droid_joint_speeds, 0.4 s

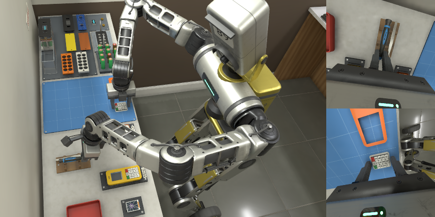R joints 105 54 -123 123 -94 67 -18, 358 -216 15, 0 0 -100, -100 9 0, 56. L joints 99 9 -112 74 -89 64 -119, 552 9 55, 27 -3 -96, -10 -99 1, 10. Torso joints 348. Base. Camera 572 534 1006, -30 -54 -78, -93 34 12

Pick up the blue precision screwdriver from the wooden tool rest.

[0.20, -0.03, 0.22, -0.10, 0.38, 0.22, -0.29, 0.69, 0.16, 0.44, -0.08, 0.84, -0.80, -0.76, 0.34, 1.00, 0.000, 0.000, 0.000, 0.000]
